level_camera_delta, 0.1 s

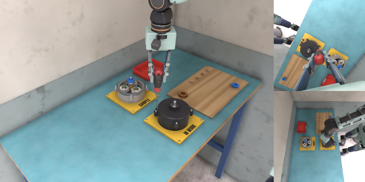R 73 489 738, 0 100 0, -100 0 -2, 31. Base. Camera 1583, -1 60 80, 100 1 0

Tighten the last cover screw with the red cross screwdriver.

R498503500500557500469
